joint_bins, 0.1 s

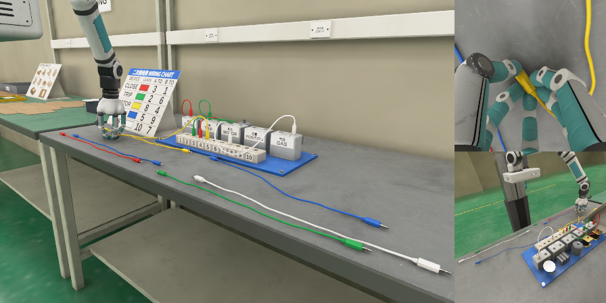R joints -34 74 70 9 34 95, 565 369 17, -3 8 -100, 38 -92 -9, 23, tips 0 -30 147, 12 -4 147, 8 11 148, -9 12 148, -14 -4 148. Torso joints 851. Camera -80 -672 302, 77 57 -29, 59 -80 2

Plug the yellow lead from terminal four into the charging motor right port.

128 127 128 128 128 128 29 128 128 128 130 127 127 126 125 128 130 126 128 131 128 127 128
